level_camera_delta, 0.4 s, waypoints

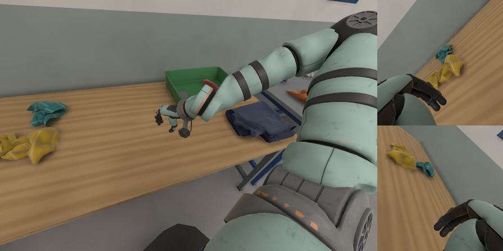R -45 369 344, -14 99 9, -81 -17 56, 36, tips 13 15 105, 18 63 105, 4 63 105. L -420 382 13, -9 99 15, 52 17 -84, 36, tips 13 -15 104, 18 -63 105, 4 -64 105. Base. Head -42 40. Camera 549, 7 72 69, 100 -10 0

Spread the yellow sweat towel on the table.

R499500500500500500499t500500500i501500500m500500500 L499500500500500500501t500500500i500500500m500500500 B541622440
